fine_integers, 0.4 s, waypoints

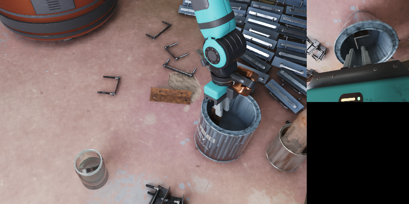R 982 -334 187, 21 -7 -98, 32 95 0, 21. Camera 1035 -851 872, -29 52 -80, 87 49 0
98206,-33388,18736,4805,28811,-528,2093

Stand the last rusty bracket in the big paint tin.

94205,-32679,24747,3334,28748,-1264,2093
